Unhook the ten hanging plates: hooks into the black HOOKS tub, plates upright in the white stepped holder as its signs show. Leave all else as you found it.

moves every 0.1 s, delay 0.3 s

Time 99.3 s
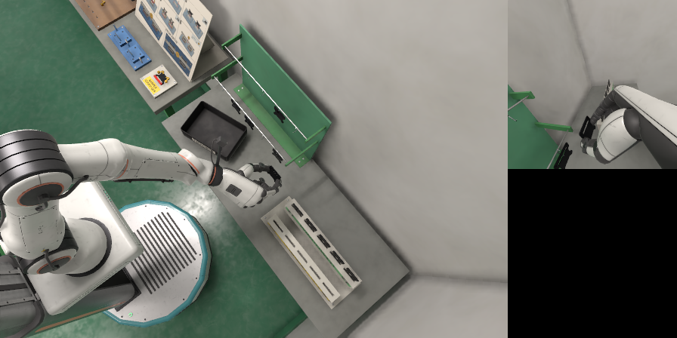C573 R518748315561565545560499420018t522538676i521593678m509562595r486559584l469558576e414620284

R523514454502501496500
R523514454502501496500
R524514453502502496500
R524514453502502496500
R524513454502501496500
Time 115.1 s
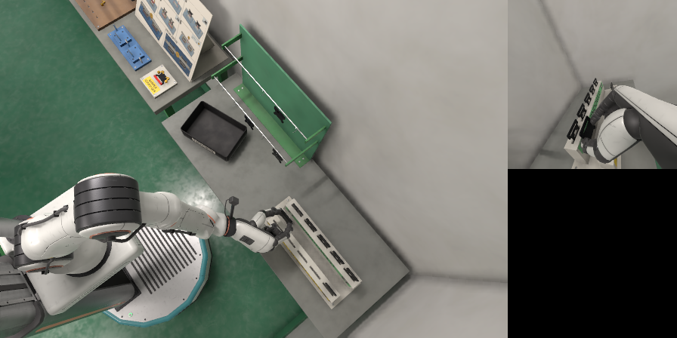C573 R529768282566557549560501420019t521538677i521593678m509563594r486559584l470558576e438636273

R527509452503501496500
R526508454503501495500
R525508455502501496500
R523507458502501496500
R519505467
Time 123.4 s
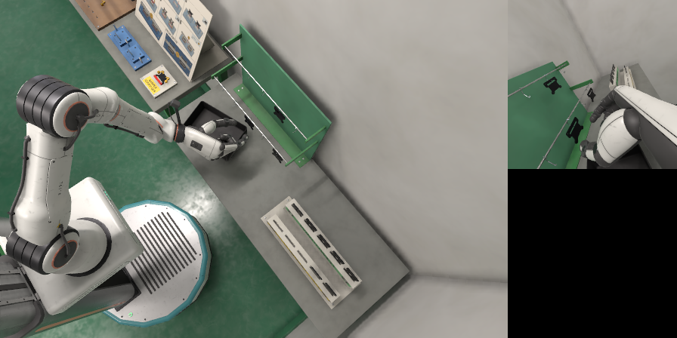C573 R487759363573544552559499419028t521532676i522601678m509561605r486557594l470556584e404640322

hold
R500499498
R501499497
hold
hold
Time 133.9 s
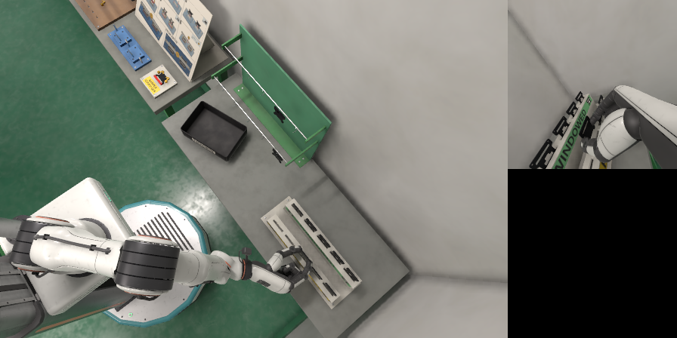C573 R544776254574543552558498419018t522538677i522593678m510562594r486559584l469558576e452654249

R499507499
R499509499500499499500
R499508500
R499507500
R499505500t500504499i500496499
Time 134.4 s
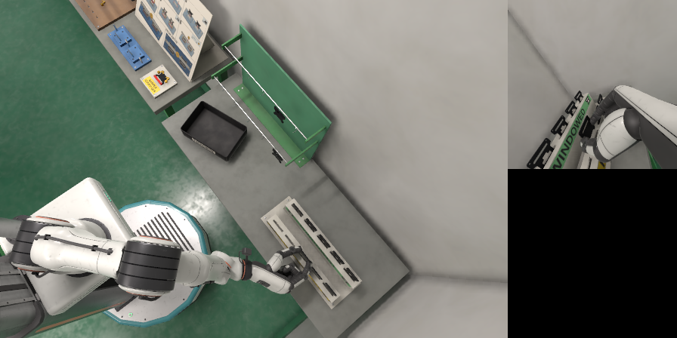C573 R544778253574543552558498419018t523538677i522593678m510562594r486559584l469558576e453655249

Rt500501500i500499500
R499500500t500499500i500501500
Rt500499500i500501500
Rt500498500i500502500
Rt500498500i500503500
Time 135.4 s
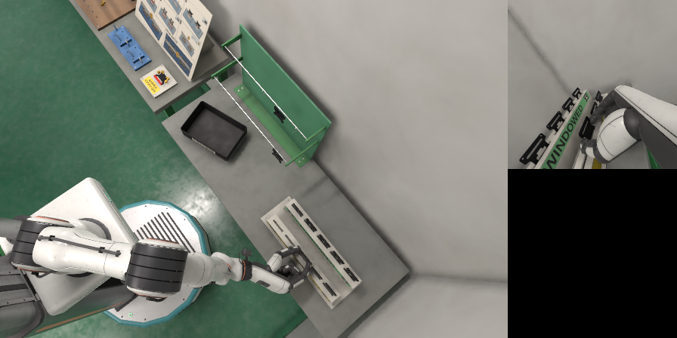C573 R544782253574543552559497419024t523534677i522598679m510562595r486559584l469558576e455659248

Rm500500503r500500503l501500502
Rm500501503r500500503l500500502
Rr500500503l500500502
Rr500500503l500500502
R498499499r500500503l501500502
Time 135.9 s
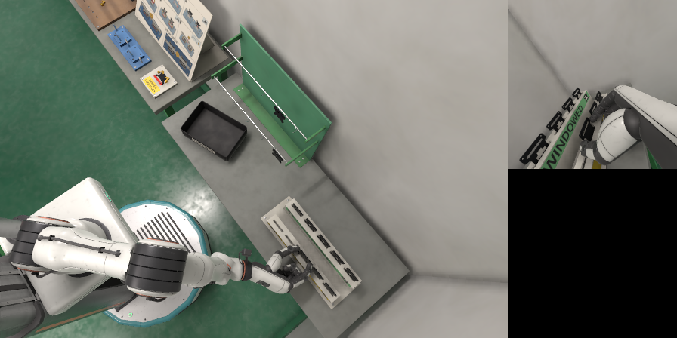C573 R544782253574543552559497419028t522532677i522601679m509561603r486558589l469557580e455659248

R491498494r500499502
R484497490l501499501
R480494493l500499501
R481489501
R483481517
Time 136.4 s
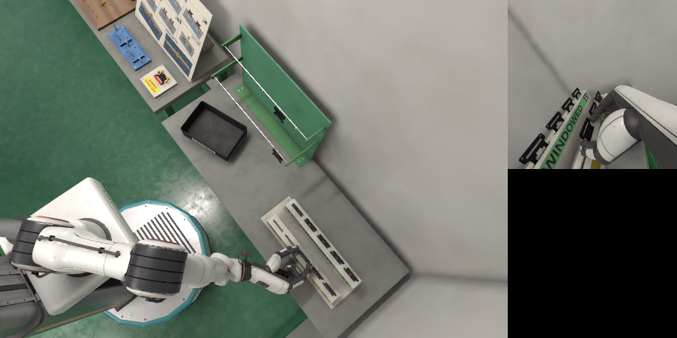C573 R543781252574543552559497419028t522532677i522601679m509562605r486558593l469557583e454659247

R486475532l501500501
R487471541t500499500
R487471544
R488473546
R489475548
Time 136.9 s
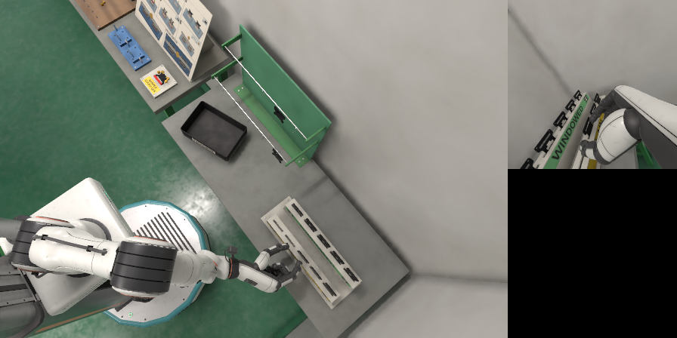C573 R533774257574543552559497419028t522532677i522601679m509562605r486557594l469556584e450651250

R490477549
R491478548
R491479549
R491479549501499501500
R491479549
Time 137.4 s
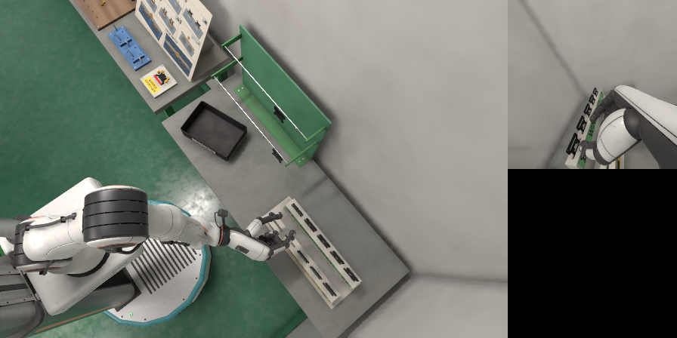C573 R526760281574543552558497419029t522532677i522601679m509562605r486557594l470556585e440637271

R490479547
R491479547
R491479548
R491479549
R491479547
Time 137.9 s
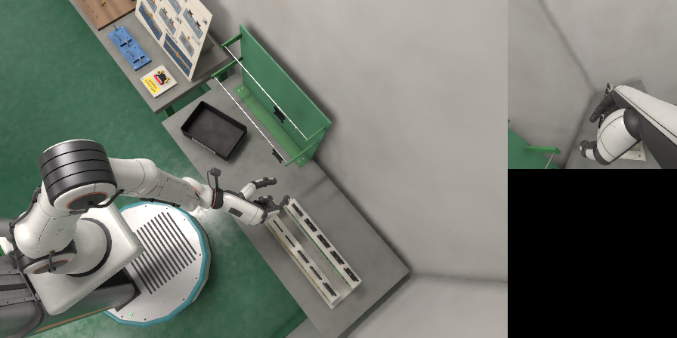C573 R521749308573543552559499419029t522532677i522601679m509562605r486557594l470556585e426628286

R492478547
R491479547
R491480545
R492481542500499500500
R494485532
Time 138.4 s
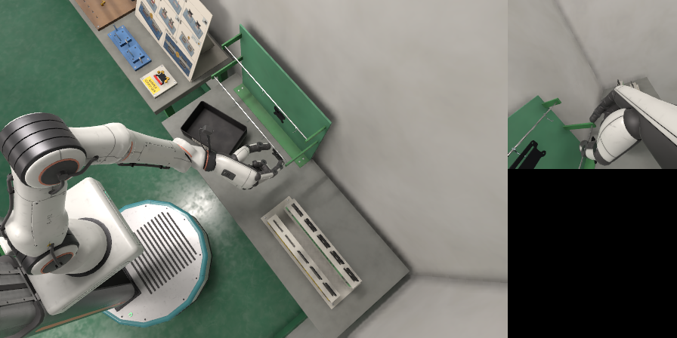C573 R516738335573543552558499419029t522531677i522601679m509562605r486557594l470556585e413624295

R496490521
R498495510
hold
R500499498500500500500
hold
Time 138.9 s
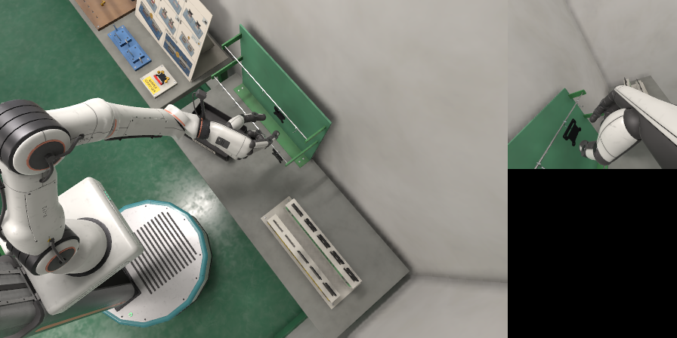C573 R512730355573544552559499419029t522531677i522601679m509562605r486557594l470556585e406623299

hold
hold
R499499499
hold
hold
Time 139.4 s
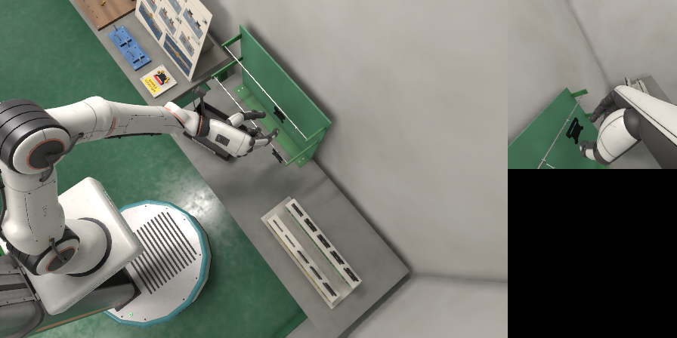C573 R512729355573544552559499419029t522531677i522601679m509562605r486557594l470556585e406623300

hold
hold
hold
R500499497
hold
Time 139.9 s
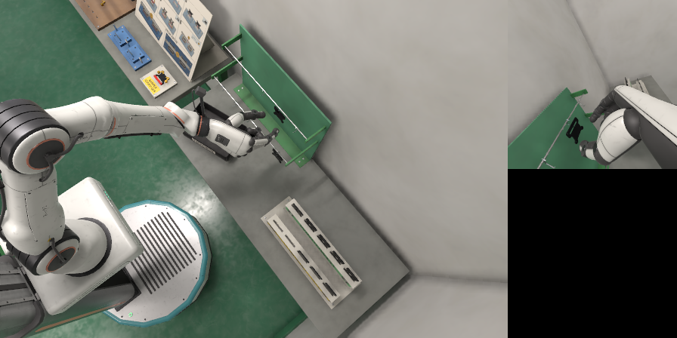C573 R512729355573544552559499419029t522531677i522601679m509562605r486557594l470556585e406623300

hold
hold
hold
hold
hold
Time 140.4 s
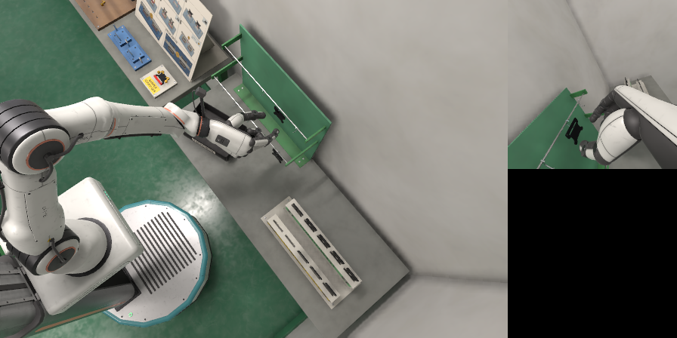C573 R512729355573544552559499419029t522531677i522601679m509562605r486557594l470556585e406623299

hold
hold
hold
hold
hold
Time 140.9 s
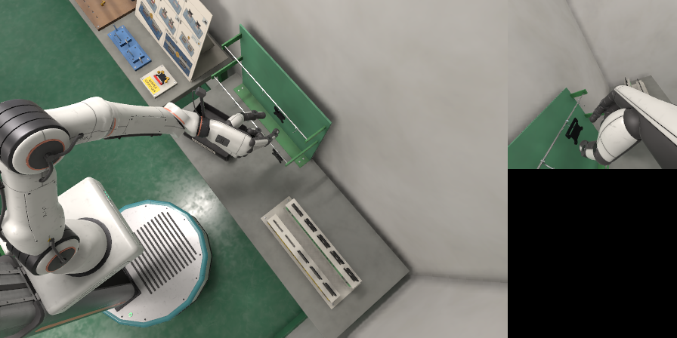C573 R512729355573544552559499419029t522531677i522601679m509562605r486557594l470556585e406623299

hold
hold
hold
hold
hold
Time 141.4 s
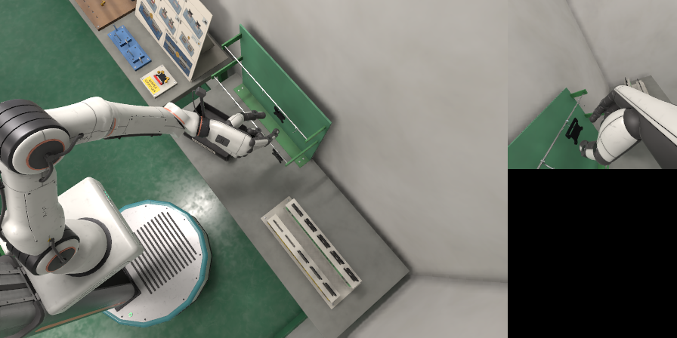C573 R512729355573544552559499419029t522531677i522601679m509562605r486557594l470556585e406623299

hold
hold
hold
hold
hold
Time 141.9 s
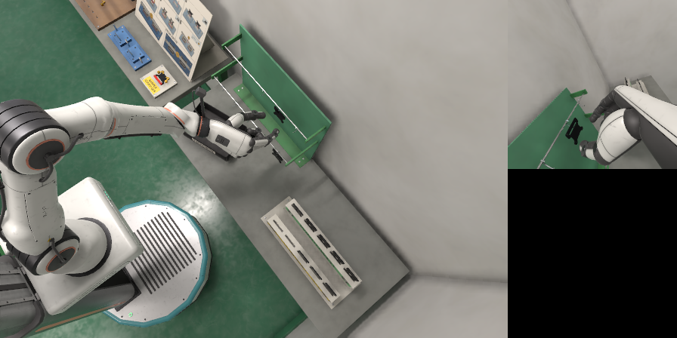C573 R512729355573544552559499419029t522531677i522601679m509562605r486557594l470556585e406623299

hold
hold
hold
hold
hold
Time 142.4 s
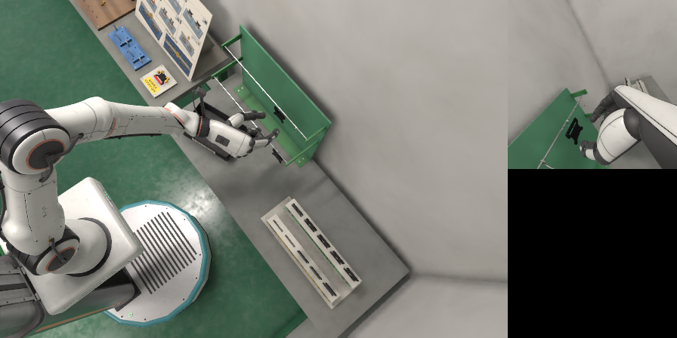C573 R512729355573544552559499419029t522531677i522601679m509562605r486557594l470556585e406623299

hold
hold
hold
R505499503
R510498508500499500500
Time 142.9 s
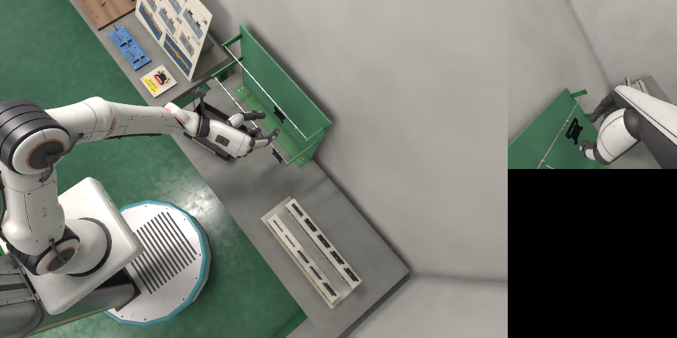C573 R512729355573544552559499419029t522531677i522601679m509562605r486557594l470556585e406623299

R512498511
R512498510
R512499509
R510499507
hold
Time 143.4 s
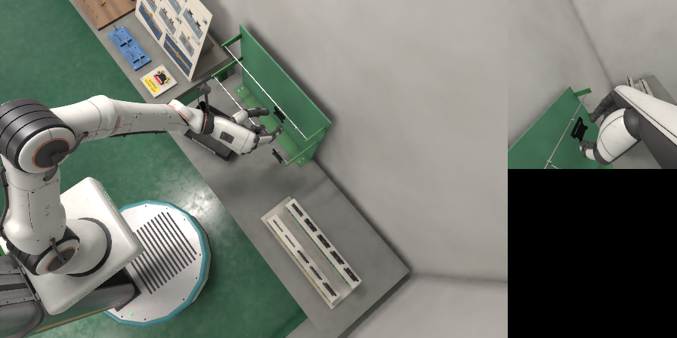C573 R515729358573544553559499420029t522531677i522601679m509562605r486557594l470556585e408625301

hold
R499498499t500504500i500496500
Rt500506500i500493500
Rt500506500
Rt499505500i499493500
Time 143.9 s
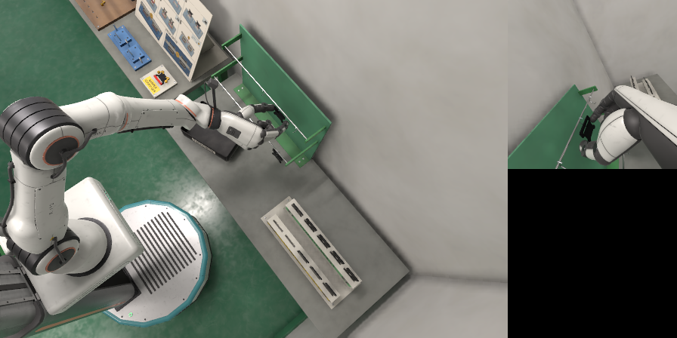C573 R519729362573544553559499420029t522531677i522601679m509562605r486557594l470556585e410627302

Rt500505500i500493500
Rt500501499i500497499
Rt501505498i501494498m500500498r500500498l500500498
Rt500506498m500499495r500500496l501500496
Rt500507499r500500496
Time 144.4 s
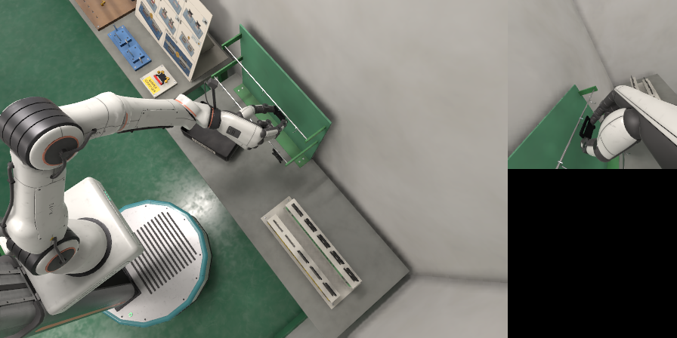C573 R519729362573544553559499420019t521538677i521594679m509562605r486557594l470556585e410627302

Ri500495499m500500495r500500496l501501496
Rm500500495r500500496l500501496
hold
Rt501506499m500501496r500501497l500501497
R500499499500500501500
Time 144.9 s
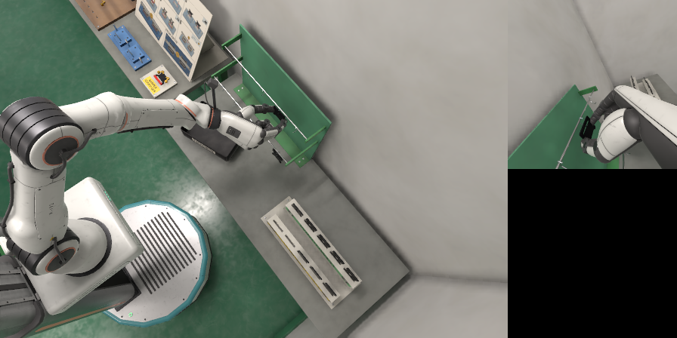C573 R519729362573544553559499420018t521538677i522593678m509561600r486557589l470556580e410627302

R500497499495500506500
R500495498490500512500r499502498
R500494498489500515500
R500493499489500516500
R498494498488500516500
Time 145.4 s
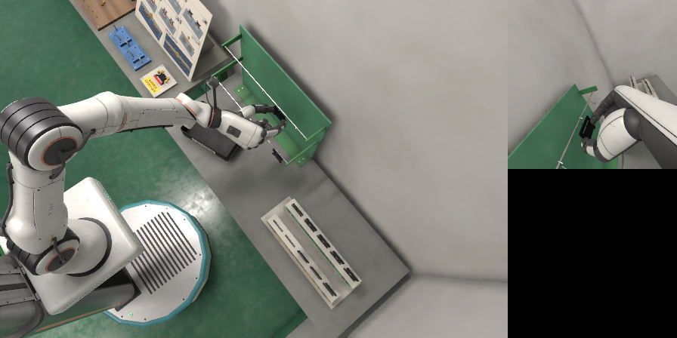C573 R520729362571548551559498420019t522538677i521593678m509563594r486558585l470558576e409626301

R497493497489500515500
R496493496491500511500
R496493496494499507500
R495494496497499504500
R496492495
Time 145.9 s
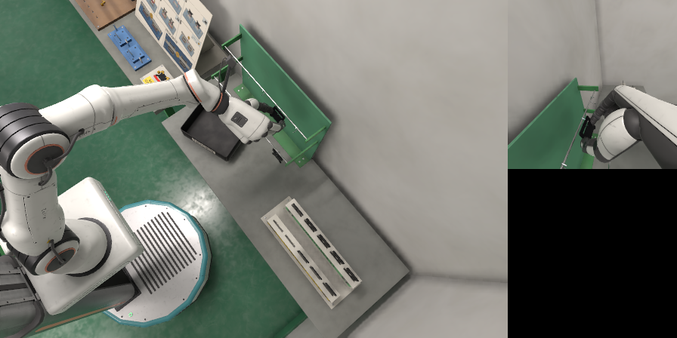C573 R518728361553576538560499420019t522538677i521593678m509563594r486559584l469558576e407622297

R496491496
R496491496
R495490495
R492490492
R488494485
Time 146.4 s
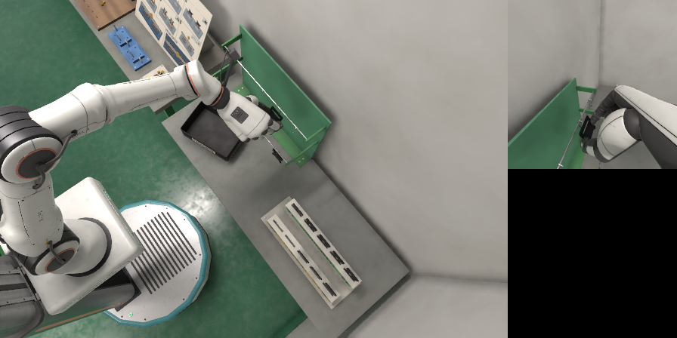C573 R515724359547581534560498420019t522538677i521593678m509563594r486559584l469558576e405621295

R486500476501500499500
R495511466503501497500
R505522459504501495500
R510528456504500494500
R510528456504500494500t499506499i501494499
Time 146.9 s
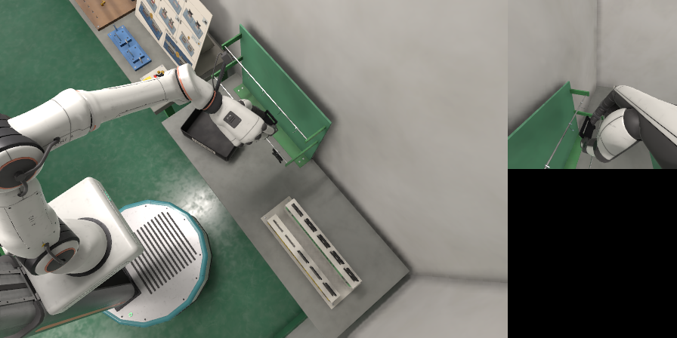C573 R510721352548581535560498420019t522538677i521593678m509563594r486559584l469558576e400616289

R509527457504500494500
R509528456504501494500
R509527456504501495500
R510528456504501495500
R510528456504501494500
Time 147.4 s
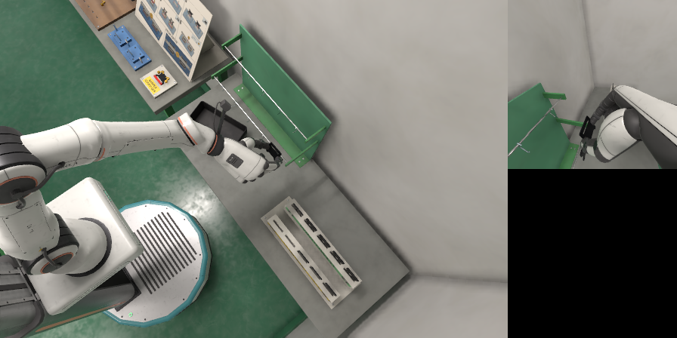C573 R516735330556572541560498420018t521538677i522593679m509563594r486559584l469558576e404616284

R510528456504501494500
R510527457505501494500
R510528457505501494500
R510527458504501494500
R510528456504501494500
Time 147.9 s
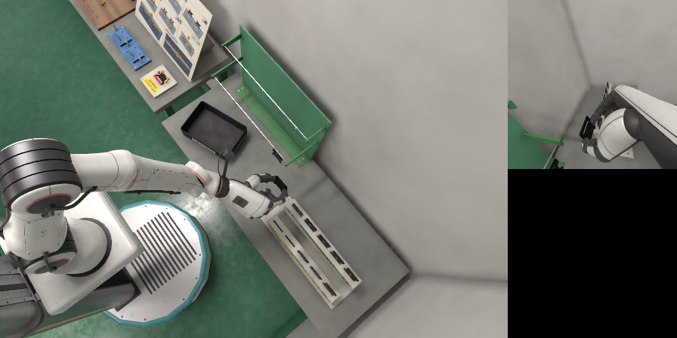C573 R522750307562563546560499420018t520538677i522593679m509563594r486559584l469558576e418622282

R511527457504501493500
R511528457504501494500t501506499
R510527459504501494500
R509523463504501494500
R506518471503501496500
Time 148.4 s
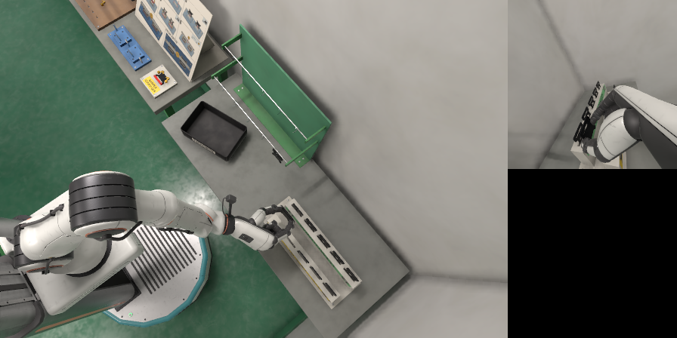C573 R529765284569552551560499420018t520538677i522593679m509563594r486559584l469558576e439636272

R504512480501501498500
R501505490500501499500
R500501497500501499500
hold
hold
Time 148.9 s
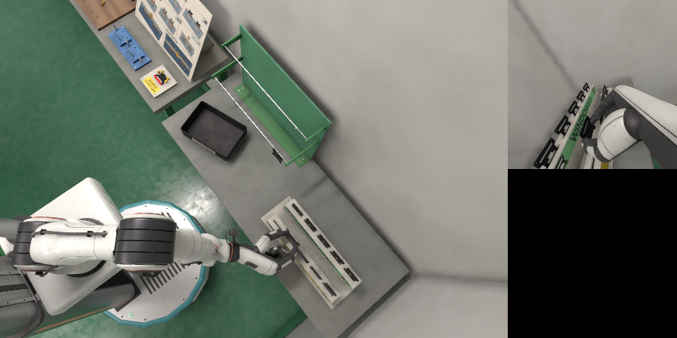C573 R534776267572543554560500420018t521538677i522593679m509563594r486559584l469558576e452651258

hold
Rt502506499
hold
hold
hold
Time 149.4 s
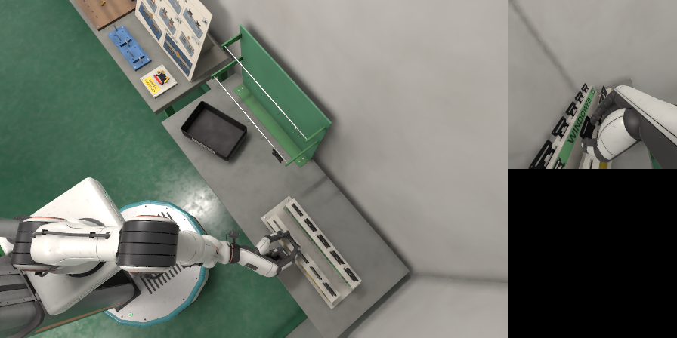C573 R534776266573543553559499419018t521538677i522593679m509563594r486559584l469558576e452652258

hold
R499499501
hold
hold
hold
R498503500
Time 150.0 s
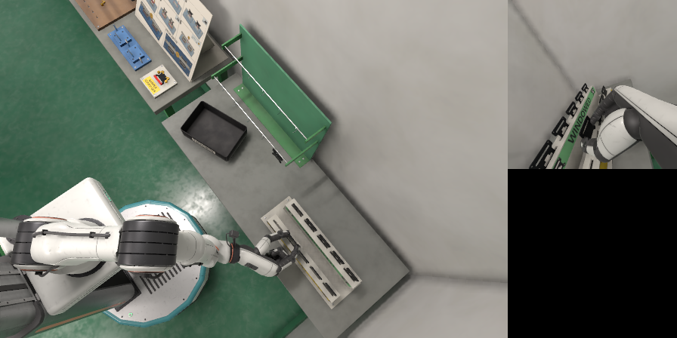C573 R534776267573543553559499419018t522538677i522593679m509563594r486559584l469558576e452652258

R498507500499500499500
R498508500
R498507500499499500500
R499506500
R499505500t500504499i500495499
R499503500t500501500i500498500
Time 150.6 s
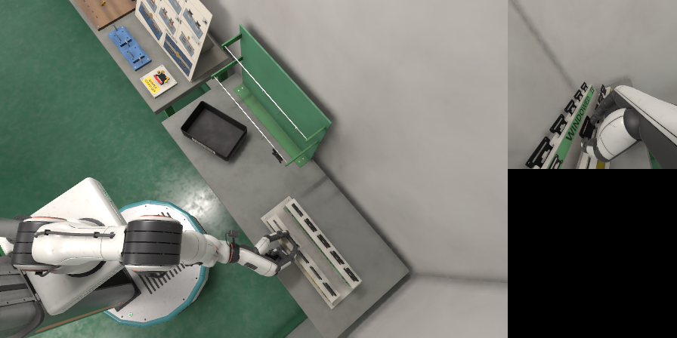C573 R534779267574543553559498419018t522538677i522593679m509563594r486559584l469558576e454655258

Rt500499500i500501500
R499499500t500499500i500501500
Rt500498500i500502500
Rt500498500i500503500
Rt500495500i500506500m500500502r500499502l500500501
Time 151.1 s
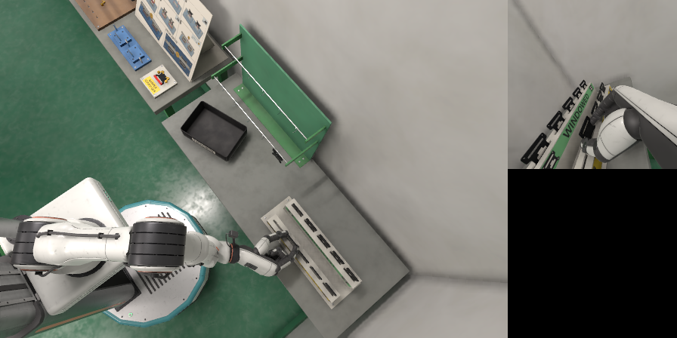C573 R534782267573543553560498420020t522537677i522594679m509563594r486559584l469558576e455658258

Rt500495500m500500503r500499503l500499502
Ri500503499m500502505l500500504
Ri500502499m500502505r500500503l500501504
Rm500500503r500500503l500500504
Rm499500503r500500503
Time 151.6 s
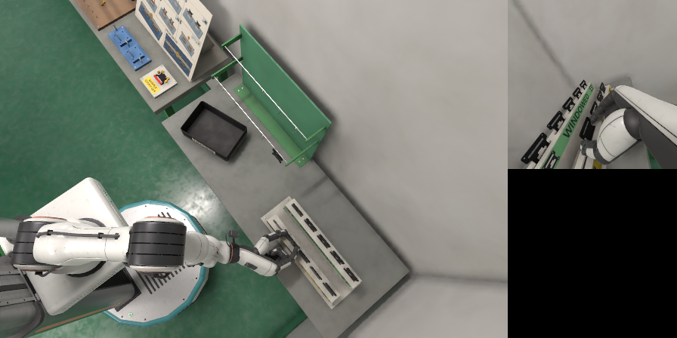C573 R533782267573543553560498420027t521532677i522599679m509563596r486558585l469557577e455657258

Rr500500503
Rm500500502r500500503l501499501
Ri499499500m500499502r500500503l501499501
Rt500503499i499500500m500498503r500499503l501499502
Rt500507499i500496500m500498500r500500499l501500499
R498499499m500499497r500500497l501500498
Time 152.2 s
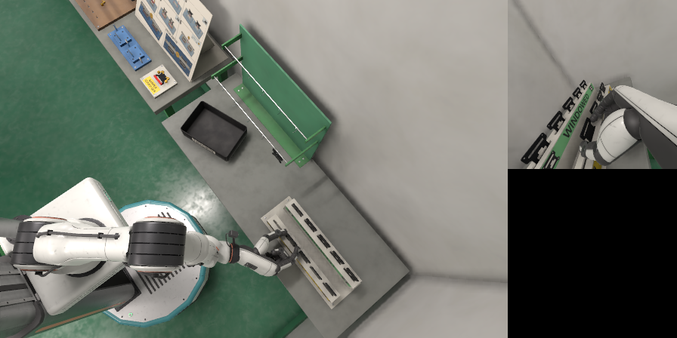C573 R533782267573543553560498420031t521531677i522601678m509564602r486558591l469556583e455657258

R491498494t500503500i500497500m500500498
R484497490t500498500i500501500m500500501r500500501l500499501
R480494493t500495500i500503500m500500503r500500503l500500502
R480490501m500500503l500500503
R481483518r500500502
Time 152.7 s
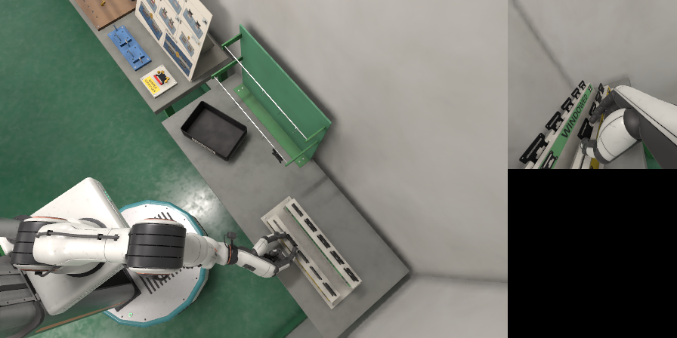C573 R531781265573544553559498420022t521537676i522598678m509562602r486557590l470556582e455657257

R481477533
R481474541
R482473543
R483474545
R485477547500500500500
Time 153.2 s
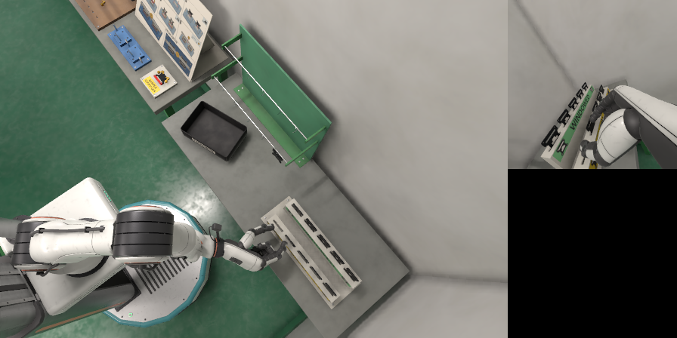C573 R520773273573544553559498420028t521532676i522601678m509561605r486557594l469556585e450650262

R488481551
R491485553
R495490553
R498493553
R500497552
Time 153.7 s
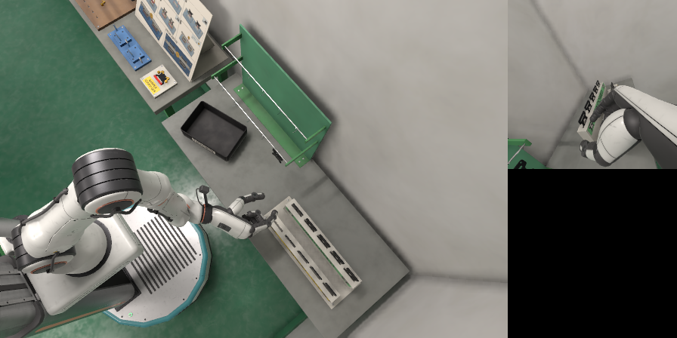C573 R512761298573544552559498419028t521532676i522601678m509561605r486557594l469556585e436637284

R501500549500500500500
R502501537
R501499525
R500499511
hold
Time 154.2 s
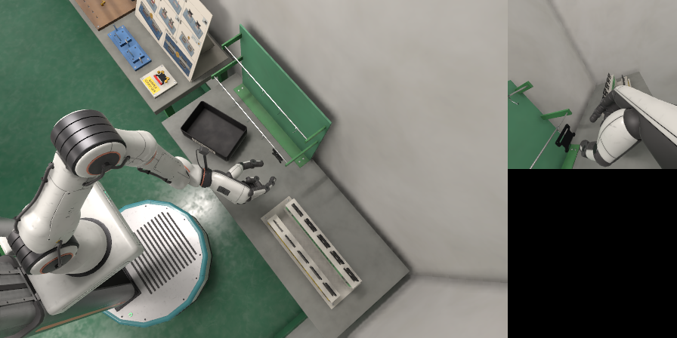C573 R511759326574544552558498419028t521532676i522601678m509561605r486557594l469556585e426637302

hold
hold
hold
hold
hold
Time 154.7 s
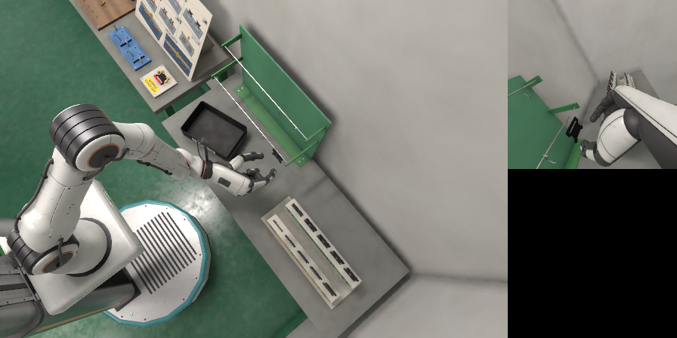C573 R512759331573544552559498419028t521532676i522601678m509561605r486557594l469556585e424638305

hold
hold
R500499498
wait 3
R506498503501500500500
R511497507
R514498510500499500500
R514498510
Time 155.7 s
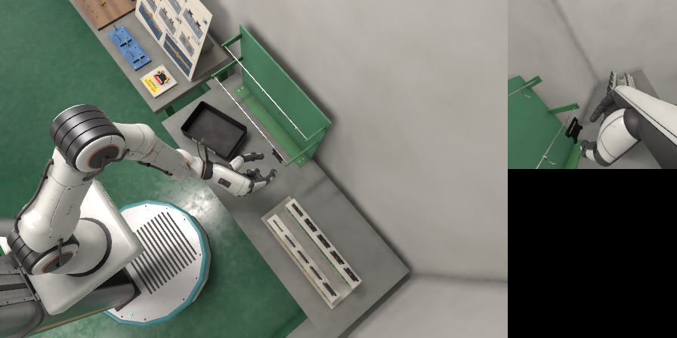C573 R512759331573544552559498419028t521532676i522601678m509561605r486557594l469556585e424638305

R512498508
R510498507
R505499504
R501499501
hold
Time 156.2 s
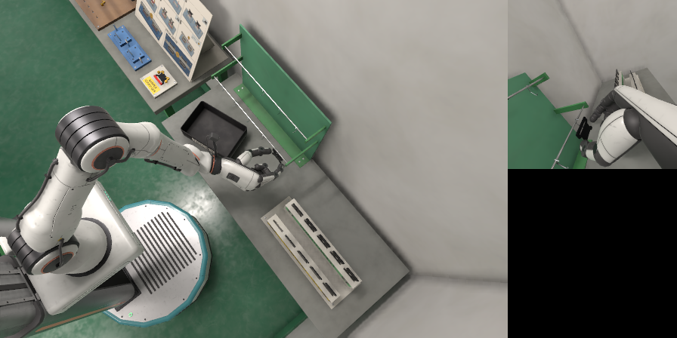C573 R519759336573543553559498420028t521532676i522601678m509561605r486557594l469556585e426639305

Rt500502500i499498500
Rt500504500i499496500
hold
Rt500503500i500495500
Rt500503500i500495500
Ri500495500
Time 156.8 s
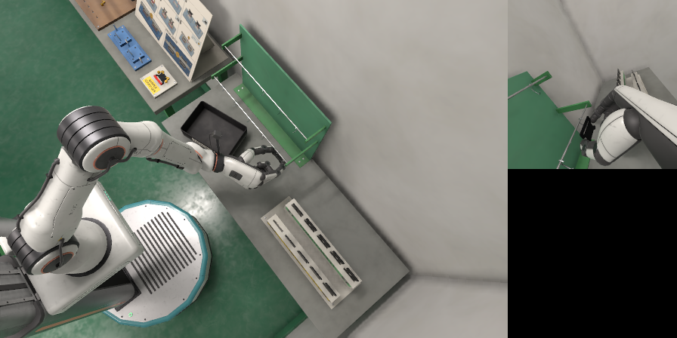C573 R520759337573544553559498420025t521535676i521599678m509561605r486557594l469556585e426639305

Rt500503501i500495500
Ri500499500
Rt500502499i500497499r500500499l501500499
Rt500503499i500496499m500500496r500500496l501500496
Rt500505499i501493499
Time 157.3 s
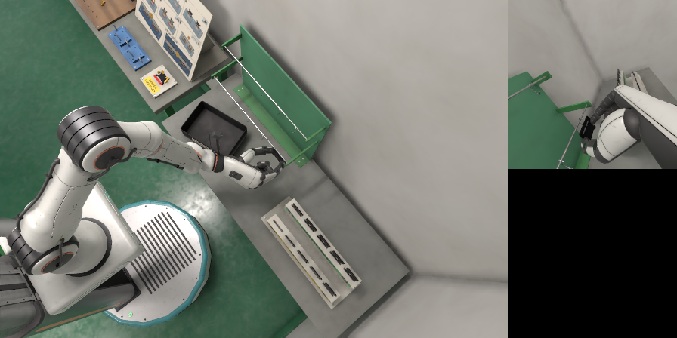C573 R520759337573544553559498420019t522537677i521594678m509561605r486557594l469556585e426639305

Rm500500495r500500496l501500496
Rt500506499m500500495r500500496l500501497
Ri500495499r500501496l500501497
Rm500501497l500501497
R500499499500500501500t501504499m500501498r500502498
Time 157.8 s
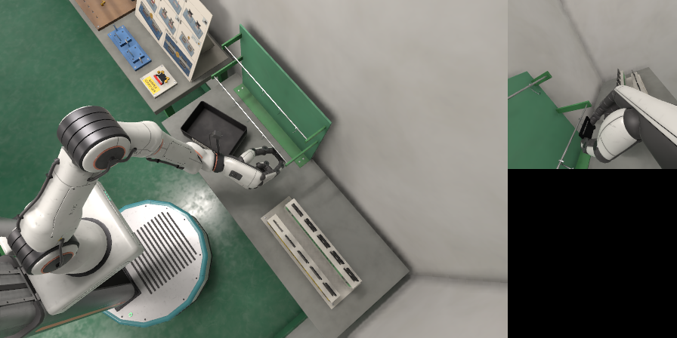C573 R520759337573544553559498420018t521538677i522593678m509562600r486557589l470556580e426640305

R500497499496500506500l501500500
R500495499491500512500i500496499
R499494498489500514500m500500501r499500500
R498493498489500515500t500505499
R497493498489500515500
